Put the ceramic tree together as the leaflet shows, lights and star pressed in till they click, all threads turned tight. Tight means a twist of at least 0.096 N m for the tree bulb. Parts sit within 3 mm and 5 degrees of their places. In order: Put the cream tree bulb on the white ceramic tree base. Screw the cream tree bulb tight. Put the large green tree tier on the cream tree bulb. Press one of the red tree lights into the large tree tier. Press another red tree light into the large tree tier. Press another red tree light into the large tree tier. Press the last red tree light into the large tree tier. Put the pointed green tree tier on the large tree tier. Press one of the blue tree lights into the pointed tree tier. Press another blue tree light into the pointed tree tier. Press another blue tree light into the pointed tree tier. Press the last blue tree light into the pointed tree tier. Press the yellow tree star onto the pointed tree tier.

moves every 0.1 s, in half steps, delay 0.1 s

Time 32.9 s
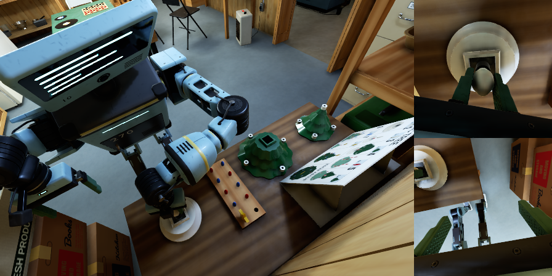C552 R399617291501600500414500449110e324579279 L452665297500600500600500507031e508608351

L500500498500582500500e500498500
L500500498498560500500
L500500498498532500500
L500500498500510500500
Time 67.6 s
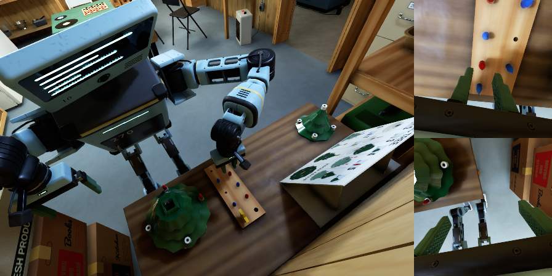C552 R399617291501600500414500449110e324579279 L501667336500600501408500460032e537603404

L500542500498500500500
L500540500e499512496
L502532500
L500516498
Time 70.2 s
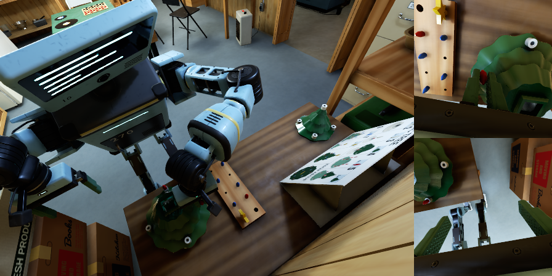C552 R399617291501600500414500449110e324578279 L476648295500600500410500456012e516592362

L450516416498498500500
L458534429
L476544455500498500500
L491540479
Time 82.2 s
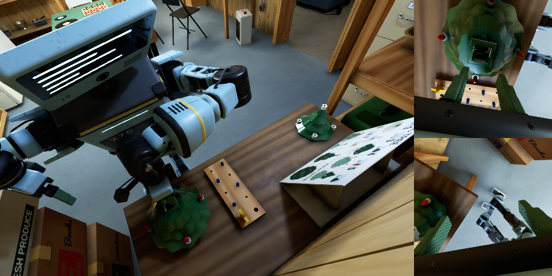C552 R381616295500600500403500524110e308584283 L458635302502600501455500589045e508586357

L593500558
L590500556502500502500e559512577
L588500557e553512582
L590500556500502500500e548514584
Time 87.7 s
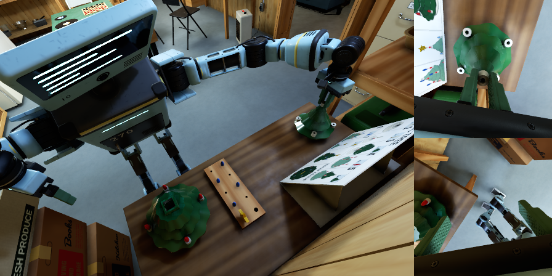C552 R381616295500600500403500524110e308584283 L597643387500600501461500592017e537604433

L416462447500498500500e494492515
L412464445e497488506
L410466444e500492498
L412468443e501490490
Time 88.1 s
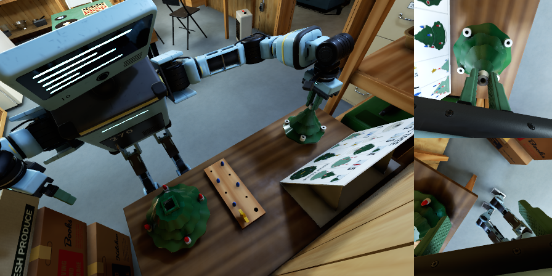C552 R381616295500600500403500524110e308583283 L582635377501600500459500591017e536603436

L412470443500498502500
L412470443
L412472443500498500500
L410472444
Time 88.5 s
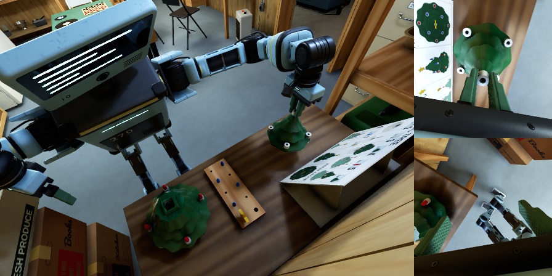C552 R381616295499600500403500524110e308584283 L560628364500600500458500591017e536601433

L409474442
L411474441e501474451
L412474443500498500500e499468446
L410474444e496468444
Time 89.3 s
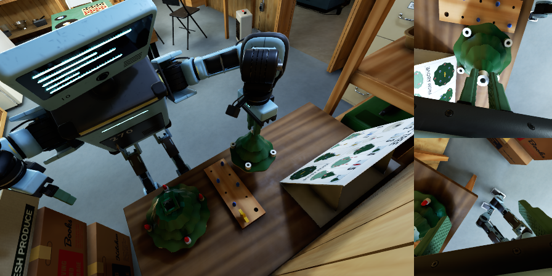C552 R381616295500600500403500524110e308583283 L520617339501600500456500590017e536590410

L412476443e474462427
L414478443500498500500e470466427
L420480448e469472432
L432482457e470478442
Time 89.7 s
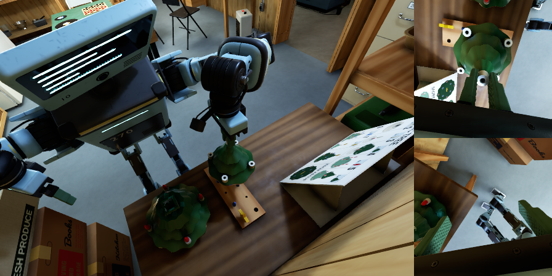C552 R381616295499600500403500524110e308583283 L500612326501600500455500589017e530583393

L449486469e476482459
L467490480
L485494490
hold
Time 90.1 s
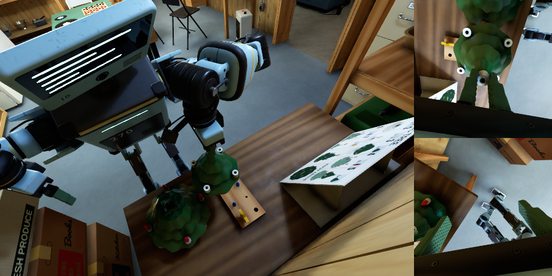C552 R381616295500600500403500524110e308583283 L488609319501600500455500589017e525579383

hold
hold
L487494492500498500500
L471490482
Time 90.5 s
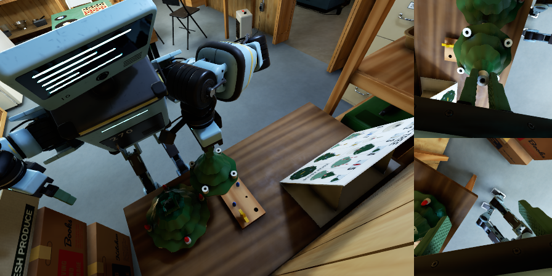C552 R381616295500600500403500524110e308583283 L487609318500600500455500589017e524578383

L454484470
L438480460500498500500
L423478452e444472443
L414476447500498500500e433470440
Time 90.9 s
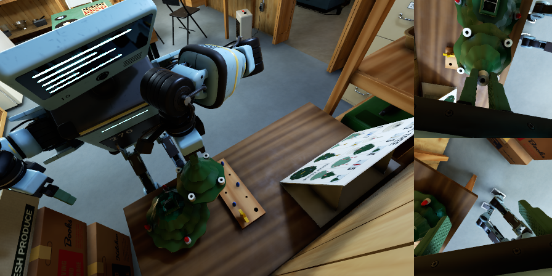C552 R381616295500600500403500524110e308583283 L478607312500600500453500588017e518576374

L414480445500498500500e429478439
L418488449498498500500e432486443
L434508459498498500500e448496457
L454526470500498500500e465506468
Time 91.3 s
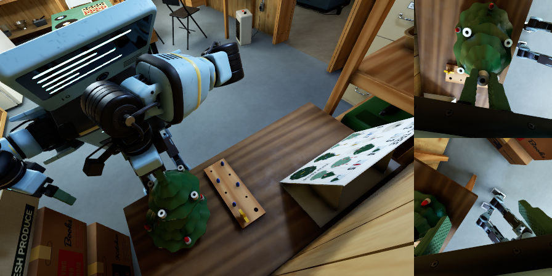C552 R381616295500600500403500524110e308583283 L457603300500600500452500588017e503571361

L478534485e487512482
L495530495
L502516500
L500504502
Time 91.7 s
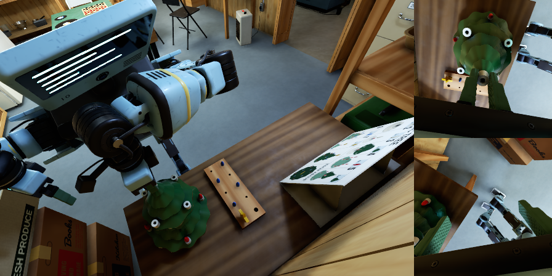C552 R381616295500600500403500524110e308583283 L453610296500600500451500587017e499573356

hold
hold
hold
L502502500
L502506500
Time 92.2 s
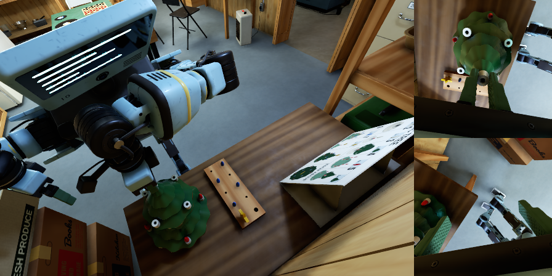C552 R381616295500600500403500524110e308583283 L452610297500600500451500587017e499573356

L500510500
L500508502
L500508502
L500508500
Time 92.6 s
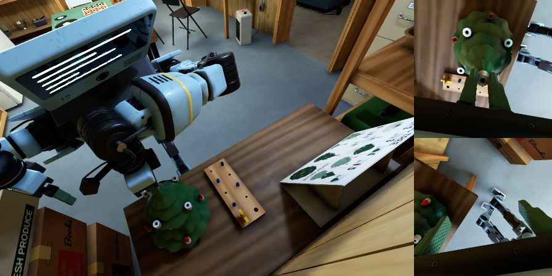C552 R381616295500600500403500524110e308583283 L453612297500600500451500587017e500574356

L500510500
L500510500
L500510500
L500508502
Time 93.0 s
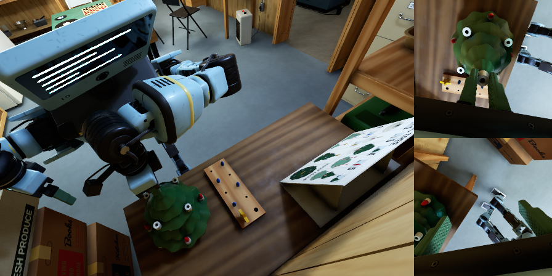C552 R381616295500600500403500524110e308583283 L452614297500600500451500587017e501575356

L500510502
L500498500
L502498500
hold
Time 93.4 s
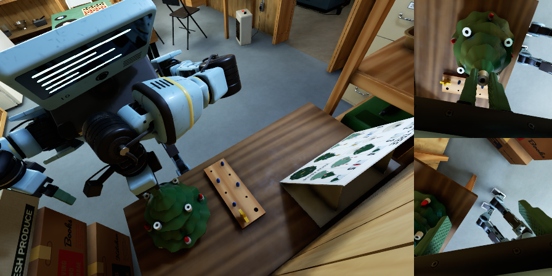C552 R381616295500600500403500524110e308583283 L452615297500600500451500587017e500576356

hold
hold
hold
L500500502500500498515
hold
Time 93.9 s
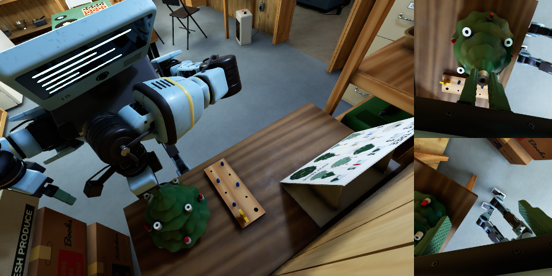C552 R381616295500600500403500524110e308583283 L452615297500600500451500587017e501576356

hold
hold
L500494500
L500478500
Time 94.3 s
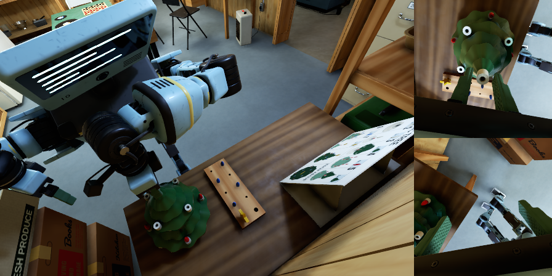C552 R381616295500600500403500524110e308583283 L453615297501600500451500587032e501576356

L503466504
L512472511500498500500
L525490521500494500500
L543518537500492500500
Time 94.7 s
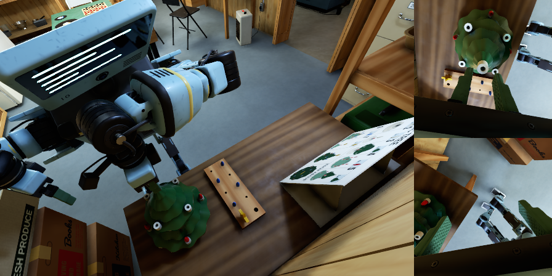C552 R381616295500600500403500524110e308583283 L454609298501600500450500587032e500573357

L557544549502490500500e565518550
L562562554502486500500
L562568556500486500500
L560572554500486500500
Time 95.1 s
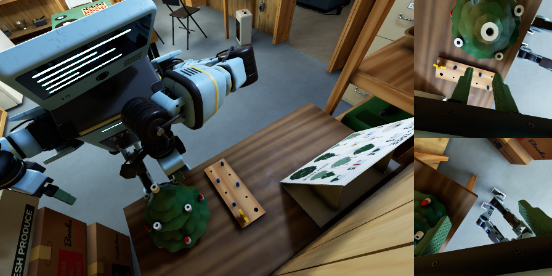C552 R381616295500600500403500524110e308583283 L467619309501600500443500582032e513577366

L558574553500486500500
L555578551502488500500e550542560
L553582547502488500500e542540557
L548586542500486500500e538542557
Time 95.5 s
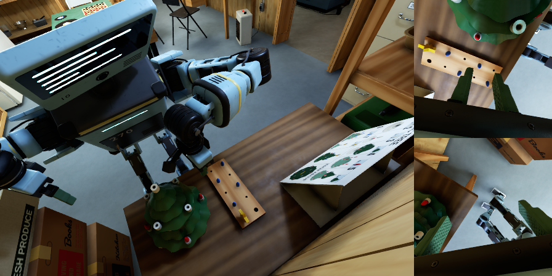C552 R381616295500600500403500524110e308583283 L480636321501600500435500576032e526587380

L541590537500486500500e531546548
L532592530502486500500e523546535
L523586521500488500500e515540524
L514566510500492500500
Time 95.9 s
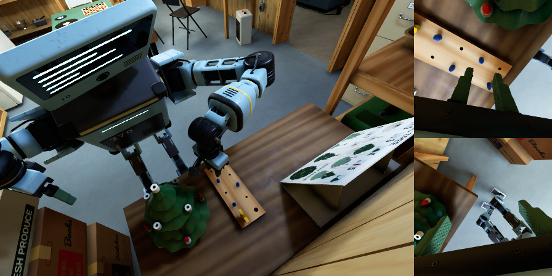C552 R381616295500600500403500524110e308584283 L488657328501600501427500569032e533597390

L505542503500496500500
L500522502
L500506500
hold
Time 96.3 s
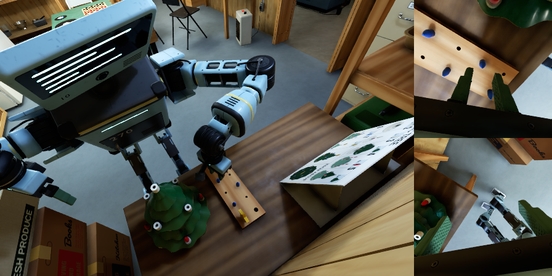C552 R381616295500600500403500524110e308583283 L489665329501600501425500567032e534602392

hold
Re502508500 L500514498
L500530498500498502500
L500540498
L499542496
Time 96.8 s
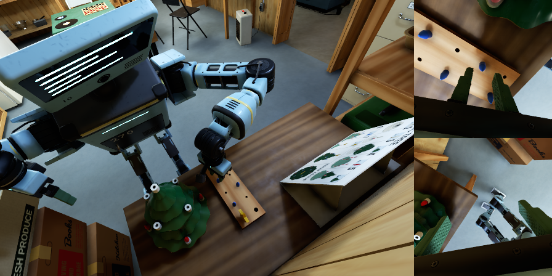C552 R381616295500600500403500524110e308584283 L489668329500600501425499566032e535605391

L498542500
L500532500
L500518500
hold
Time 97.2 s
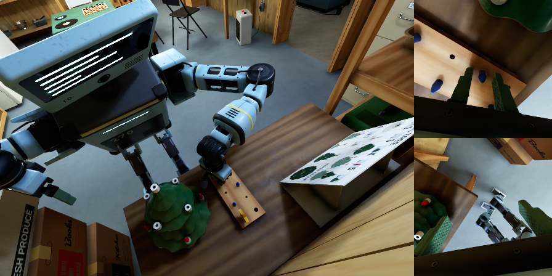C552 R381616295500600500403500524110e308584283 L489676329500600501425499566032e535609390

hold
L500500500500500500468
hold
hold
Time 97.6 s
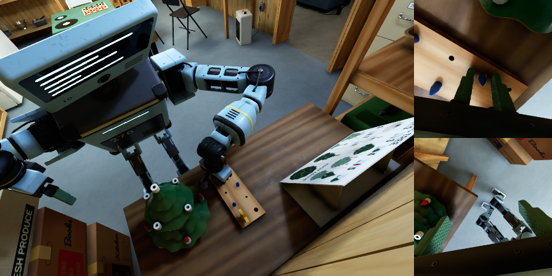C552 R381616295500600500403500524110e308584283 L489677329500600501425500566020e535610390

hold
hold
hold
L500480500
L500458500498500500500e499472504
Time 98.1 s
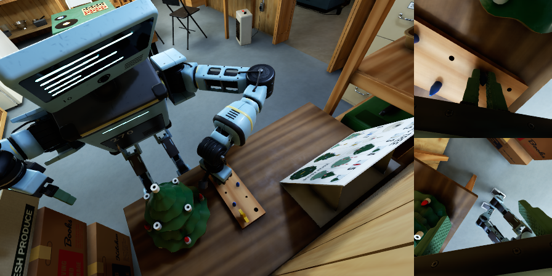C552 R381616295500600500403500524110e308584283 L489677329500600501425499566012e535610390

L496436499498494498500e498466502
L487422496500486500500e495464493
L472412488502482500500e487456478
L459406477500478500500e479448464
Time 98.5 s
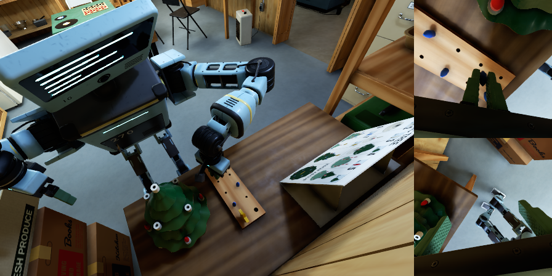C552 R381616295500600500403500524110e308584283 L487662328500600500420500560012e534603390

L446414473500476500500e471450453
L437418470500478500500e464450446
L431424465500478500500e458452441
L428430463500476500500e452452442
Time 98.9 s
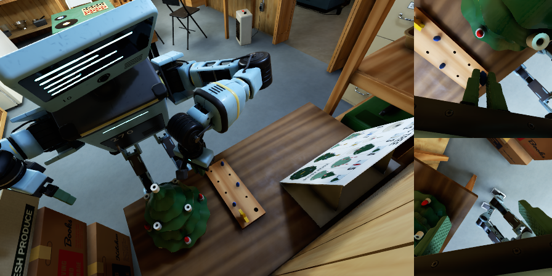C552 R381616295500600500403500524110e308584283 L476644323501600500412501548012e528591381

L433440465500478500500e451456448
L437452470500482502500
L455476478500488502500
L474496485500492500500
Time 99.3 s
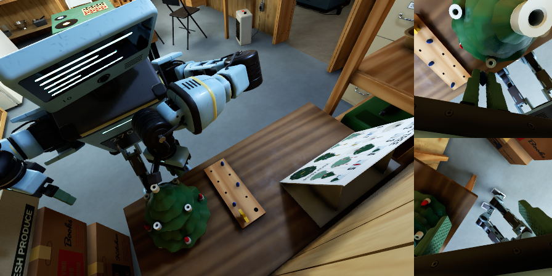C552 R381616295500600500403500524110e308584283 L460630315500600500405500531012e517582369

L489504493
L496502499
hold
hold
L500510498
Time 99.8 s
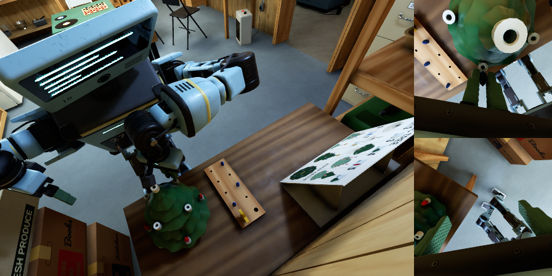C552 R381616295500600500403500524110e308584283 L457630313500600500404500529012e514581366

L497518496500498500500
L497522496496498501500
L498520498492500503500
L499520496
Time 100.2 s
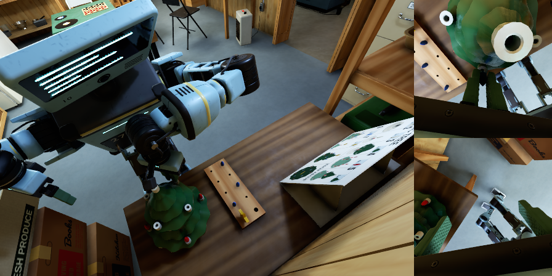C552 R381616295500600500403500524110e308584283 L457634313500600499404500528012e515583365

L499522494
L499520492
L499518492
hold
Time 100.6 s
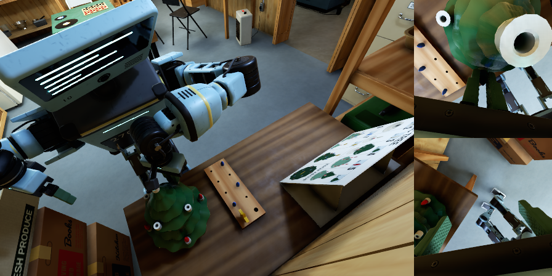C552 R381616296500600500403500524110e308584283 L457636313499600497404500528012e516585365

hold
L498504498
L500500502498500500510
L500498502
hold
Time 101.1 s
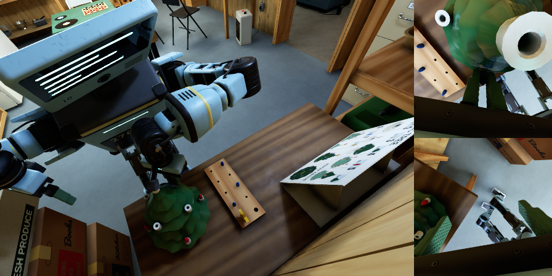C552 R381616295500600500403500524110e308584283 L457637312499600497404500528017e516585365

hold
L500496500
L500482500e497484505
L500466500500502500510
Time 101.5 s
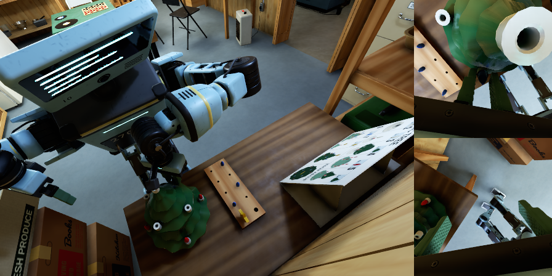C552 R381616295500600500403500524110e308584283 L457637313499600497404500528022e516585366

L506456499500510500500
L518458498500520500500
L543476492502536500500
L567496489502550500500
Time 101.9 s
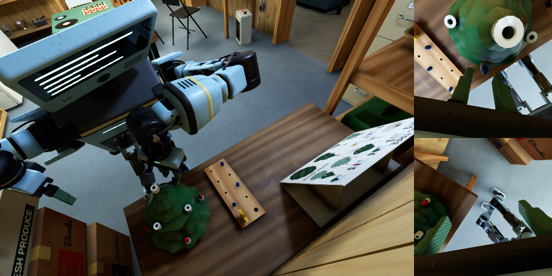C552 R381616295500600500403500524110e308584283 L459628312499600497407500536032e516581367

L583516487502560500500e532530526
L589528486500566498500e532536526
L587536486500566498500e530538524
L585542486500566498500e525538521
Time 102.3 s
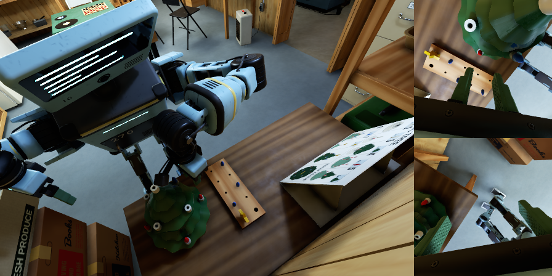C552 R381616295500600500403500524110e308584283 L476631309498600498431500572032e522588372

L579550487500568498500e521536517
L573560488500568498500
L563570489500568498500
L551576491500566498500
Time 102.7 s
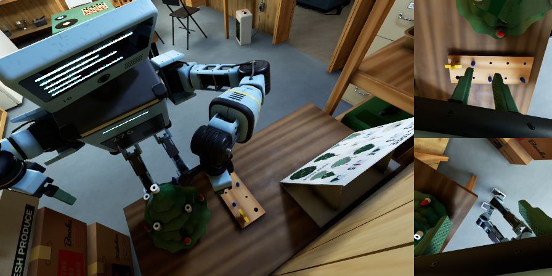C552 R381616295500600500403500524110e308584283 L494642307498600500475500597032e527597377

L535580493500564498500
L522578495500558498500e504532501
L512562496498544498500
L506542499498530498500
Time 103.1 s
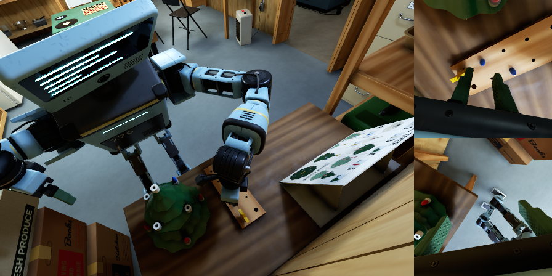C552 R381616295500600500403500524110e308584283 L502659305499600501523500597032e529606378

L502522502500516500500
L500506500500504500500
hold
hold
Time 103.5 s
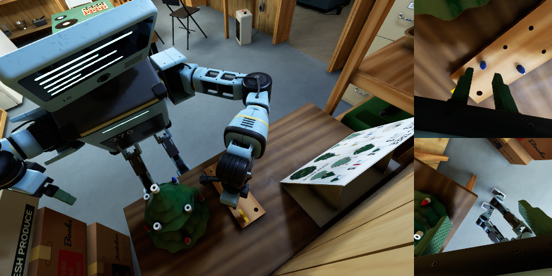C552 R381616295500600500403500524110e308584283 L503665305499600500537500593032e530609378

L500514500
L500530500
L500540500
L500544500
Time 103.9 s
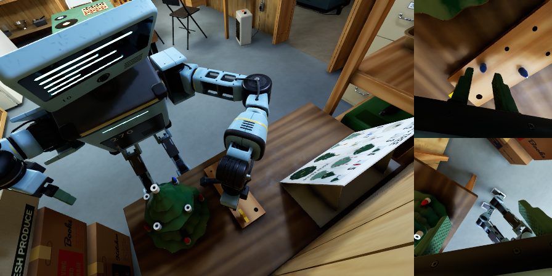C552 R381616295500600500403500524110e308584283 L503669305500600500537500593032e530610378

L500540500
L500532500
L500516500
L498506500
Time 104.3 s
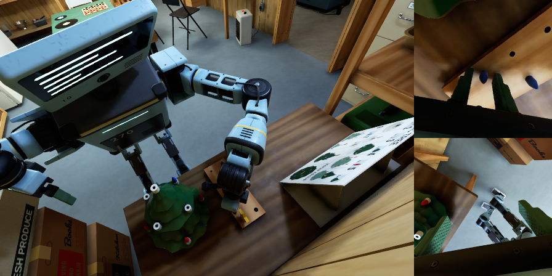C552 R381616295500600500403500524110e308584283 L503677305500600500536500593032e529615378

hold
L500500500500500500468
hold
hold
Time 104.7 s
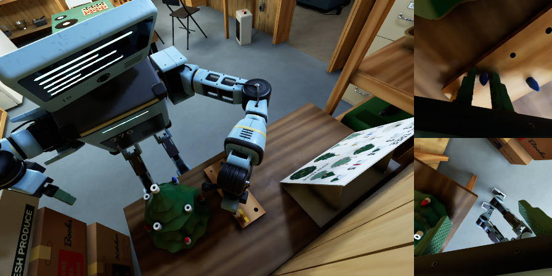C552 R381616295500600500403500524110e308584283 L502677305500600500537500593017e529615378

hold
hold
hold
L500480500
L500458500
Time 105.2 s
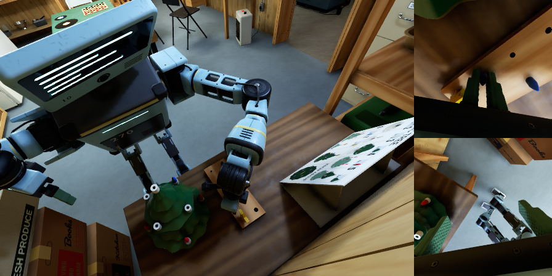C552 R381616295500600500403500524110e308584283 L502677305500600500536500593012e529615378

L494436499e500464498
L485420494500498500500e495458491
L470410488502496500500e487458482
L455406482502496500500e478450469
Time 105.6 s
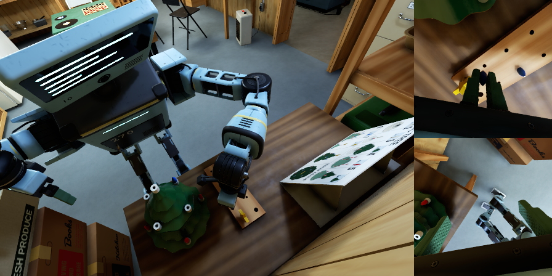C552 R381616295500600500403500524110e308584283 L500662304500600500535500594012e529608377

L440412478500496500500
L432420473500494500500
L426428472
L425430470500496500500
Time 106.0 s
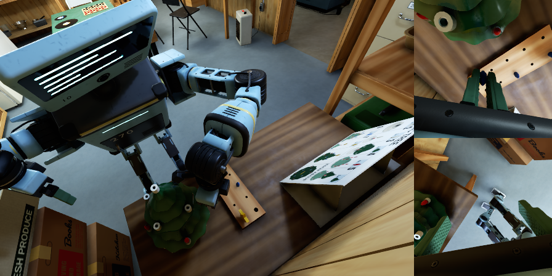C552 R381616295500600500403500524110e308584283 L487643299500600500532500595012e523599369

L427438470500496500500
L432452473500496500500e452466462
L449476481
L470496488500498500500
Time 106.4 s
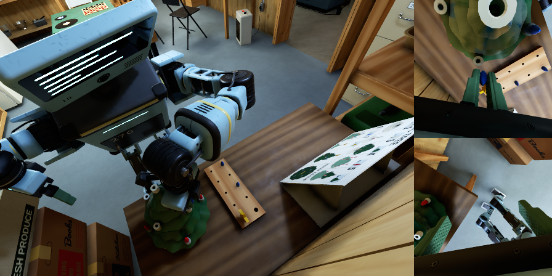C552 R381616295500600500403500524110e308584283 L471630293500600500529500596012e512591359

L487504494
hold
hold
hold
L502508500498500500500
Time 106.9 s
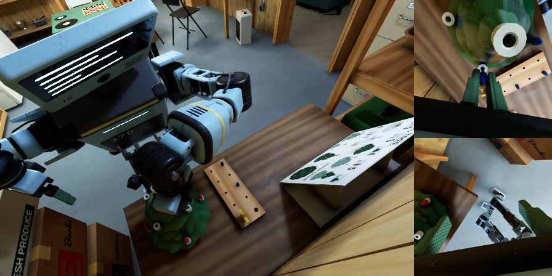C552 R381616295500600500403500524110e308584283 L468631292500600500528500596012e509590356

L502516500
L500520500501500504500
L498522500503500508500
L496522501
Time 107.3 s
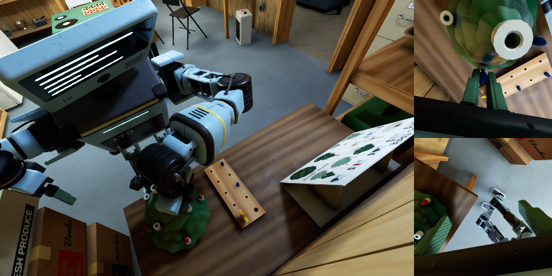C552 R381616295500600500403500524110e308584283 L469634292499600500528500596012e510592356

L494520501
L494520501
L492518501
L494516501
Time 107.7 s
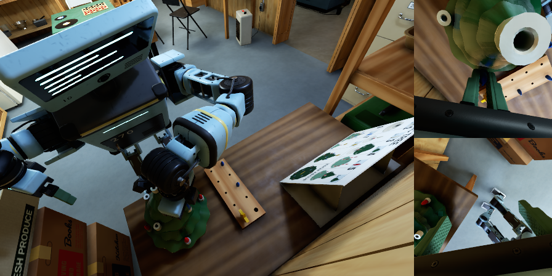C552 R381616296500600500403500524110e308584283 L468636292497600500528501596012e511594356

hold
hold
L498504500
L502498500500500502510
hold
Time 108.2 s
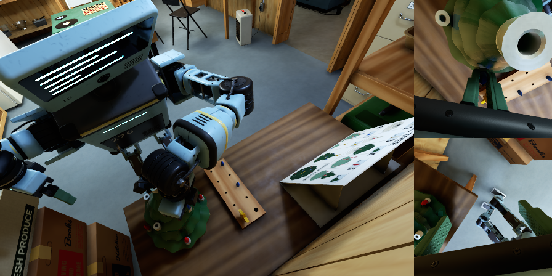C552 R381616295500600500403500524110e308584283 L468637292497600501528500596012e511594356

hold
hold
L500496500
L500480500
